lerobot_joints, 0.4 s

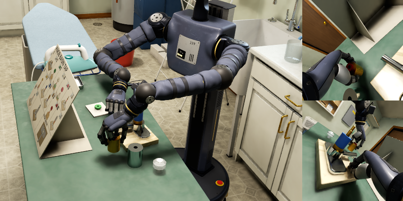R joints 59 27 -70 102 21 -43 46, 605 49 35, 42 32 -85, 67 53 52, 0, tips 16 48 121, 24 52 126, 6 51 125, -10 41 63, -21 40 57. L joints 95 25 -98 48 107 -53 -16, 744 175 76, 0 0 -100, -82 58 0, 39, tips 15 -19 124, 24 -72 126, 7 -73 125, -10 -43 56, -22 -42 51. Torso joints 629. Camera 1540 1027 919, -66 -57 -50, -68 73 6
{"right_j1.pos": 59.0, "right_j2.pos": 26.8, "right_j3.pos": -69.6, "right_j4.pos": 102.1, "right_j5.pos": 20.9, "right_j6.pos": -43.4, "right_j7.pos": 45.8, "right_grip.pos": 0, "right_thumb_x.pos": 15.7, "right_thumb_y.pos": 48.0, "right_thumb_z.pos": 121.3, "right_index_x.pos": 24.3, "right_index_y.pos": 51.7, "right_index_z.pos": 125.9, "right_middle_x.pos": 6.4, "right_middle_y.pos": 50.6, "right_middle_z.pos": 124.7, "right_ring_x.pos": -9.6, "right_ring_y.pos": 40.9, "right_ring_z.pos": 62.8, "right_little_x.pos": -21.0, "right_little_y.pos": 39.8, "right_little_z.pos": 57.1, "left_j1.pos": 95.0, "left_j2.pos": 25.2, "left_j3.pos": -97.9, "left_j4.pos": 47.9, "left_j5.pos": 106.9, "left_j6.pos": -53.2, "left_j7.pos": -16.1, "left_grip.pos": 41, "left_thumb_x.pos": 14.6, "left_thumb_y.pos": -18.8, "left_thumb_z.pos": 124.5, "left_index_x.pos": 23.8, "left_index_y.pos": -72.2, "left_index_z.pos": 125.7, "left_middle_x.pos": 6.6, "left_middle_y.pos": -73.4, "left_middle_z.pos": 125.3, "left_ring_x.pos": -9.9, "left_ring_y.pos": -42.8, "left_ring_z.pos": 55.8, "left_little_x.pos": -21.8, "left_little_y.pos": -41.9, "left_little_z.pos": 50.7, "t1.pos": 629.3}

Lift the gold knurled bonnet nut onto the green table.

{"right_j1.pos": 58.4, "right_j2.pos": 26.4, "right_j3.pos": -70.4, "right_j4.pos": 100.4, "right_j5.pos": 21.3, "right_j6.pos": -42.8, "right_j7.pos": 45.5, "right_grip.pos": 0, "right_thumb_x.pos": 16.1, "right_thumb_y.pos": 47.5, "right_thumb_z.pos": 121.7, "right_index_x.pos": 22.3, "right_index_y.pos": 45.8, "right_index_z.pos": 123.7, "right_middle_x.pos": 5.8, "right_middle_y.pos": 44.1, "right_middle_z.pos": 122.9, "right_ring_x.pos": -9.7, "right_ring_y.pos": 41.1, "right_ring_z.pos": 61.9, "right_little_x.pos": -20.6, "right_little_y.pos": 39.8, "right_little_z.pos": 57.2, "left_j1.pos": 90.5, "left_j2.pos": 23.7, "left_j3.pos": -96.4, "left_j4.pos": 44.3, "left_j5.pos": 106.6, "left_j6.pos": -51.0, "left_j7.pos": -19.7, "left_grip.pos": 26, "left_thumb_x.pos": 14.6, "left_thumb_y.pos": -25.2, "left_thumb_z.pos": 123.5, "left_index_x.pos": 23.2, "left_index_y.pos": -68.7, "left_index_z.pos": 124.7, "left_middle_x.pos": 6.6, "left_middle_y.pos": -69.9, "left_middle_z.pos": 124.3, "left_ring_x.pos": -9.9, "left_ring_y.pos": -41.8, "left_ring_z.pos": 58.4, "left_little_x.pos": -21.8, "left_little_y.pos": -40.9, "left_little_z.pos": 52.7, "t1.pos": 628.6}
